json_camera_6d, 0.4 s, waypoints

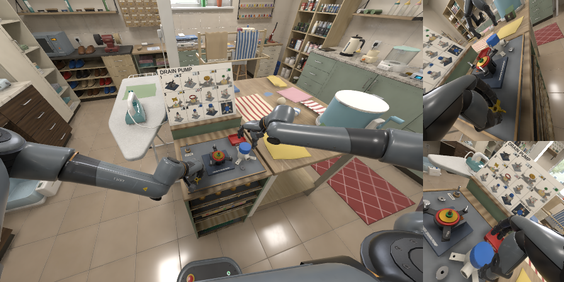R 172 -2 681, -1 70 71, -54 -61 59, 72, tips 17 3 124, 28 91 125, 6 91 125, -13 40 67. L -68 171 648, 0 70 72, -54 60 -59, 18, tips 17 -28 123, 25 -61 125, 6 -63 125, -13 -42 56. Base. Head -6 46. Camera 619, 0 -70 -71
{"right": {"position": [0.172, -0.002, 0.681], "rotation": [-0.844, 0.380, -0.379, -0.536, -0.606, 0.588], "gripper": 0.072, "thumb": [0.017, 0.003, 0.124], "index": [0.028, 0.091, 0.125], "middle": [0.006, 0.091, 0.125], "ring": [-0.013, 0.040, 0.067]}, "left": {"position": [-0.068, 0.171, 0.648], "rotation": [0.843, 0.386, -0.374, -0.538, 0.602, -0.590], "gripper": 0.018, "thumb": [0.017, -0.028, 0.123], "index": [0.025, -0.061, 0.125], "middle": [0.006, -0.063, 0.125], "ring": [-0.013, -0.042, 0.056]}, "base": [0.000, 0.000, 0.000], "head": [-0.111, 0.794]}

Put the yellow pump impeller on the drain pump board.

{"right": {"position": [0.172, -0.002, 0.682], "rotation": [-0.844, 0.379, -0.379, -0.536, -0.605, 0.588], "gripper": 0.072, "thumb": [0.017, 0.003, 0.124], "index": [0.028, 0.092, 0.125], "middle": [0.006, 0.091, 0.125], "ring": [-0.013, 0.040, 0.067]}, "left": {"position": [-0.067, 0.180, 0.658], "rotation": [0.843, 0.385, -0.376, -0.538, 0.601, -0.591], "gripper": 0.003, "thumb": [0.018, -0.039, 0.120], "index": [0.024, -0.055, 0.123], "middle": [0.006, -0.057, 0.122], "ring": [-0.013, -0.042, 0.056]}, "base": [0.000, 0.000, 0.000], "head": [-0.113, 0.794]}
